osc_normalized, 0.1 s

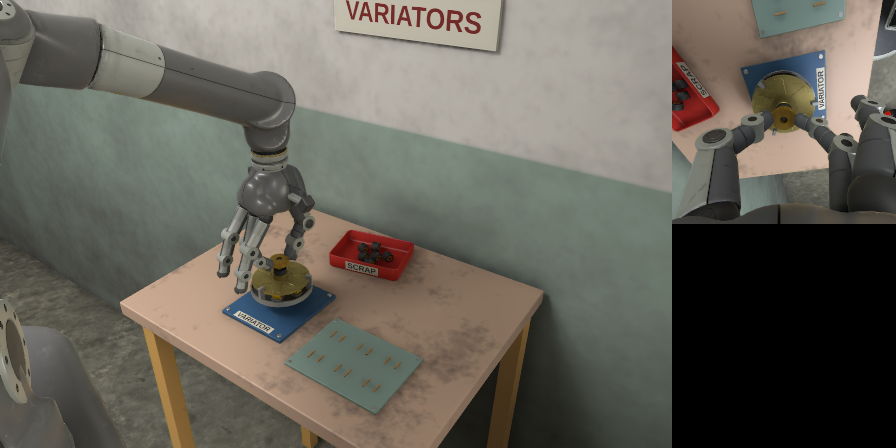R 541 392 109, 0 0 -100, -100 -4 0, 26, tips 0 -26 175, 30 95 176, 0 23 177, -30 95 176. Camera 127 -366 665, 50 70 -50, 80 -59 -3

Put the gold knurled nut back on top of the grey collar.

[0.000, 0.000, 0.000, 0.000, 0.001, -0.111, 0.66, 0.000, -0.029, 0.007, 0.000, 0.000, 0.000, 0.000, 0.045, 0.010, 0.000, 0.000, 0.000]
